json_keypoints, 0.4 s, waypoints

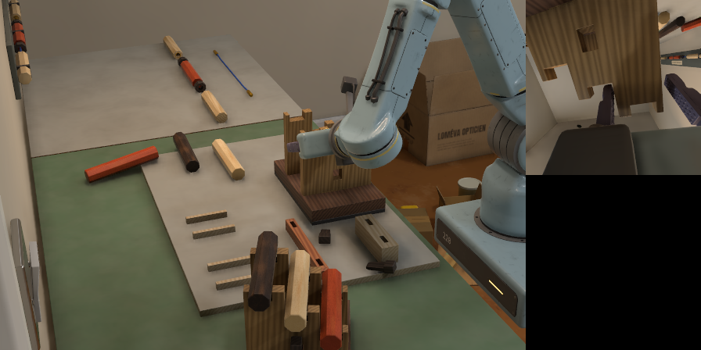R 422 -66 139, 1 -91 -42, 100 0 0, 65. Camera 906 1202 751, -24 -86 -45, -96 29 -4
{"arm": {"points": [421.2, 42.3, 189.5, 379.3, -66.7, 138.8, 464.3, -66.3, 139.0]}}

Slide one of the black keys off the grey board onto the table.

{"arm": {"points": [416.9, 70.0, 194.3, 375.1, -38.4, 142.3, 460.1, -37.8, 142.2]}}
